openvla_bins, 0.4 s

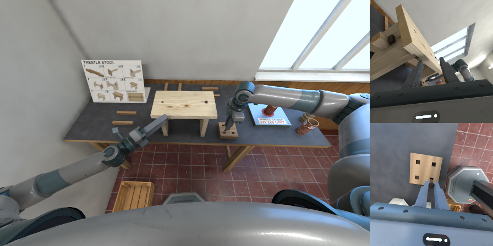R 251 21 729, 0 58 81, -3 81 -58, 18. L -102 -16 599, 70 -58 41, 25 -35 -90, 50. Base. Head -4 54. Camera 702, 0 -59 -81

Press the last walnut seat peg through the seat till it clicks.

122 78 76 128 128 128 0 128 128 128 128 128 128 99 128 128 128 128 128
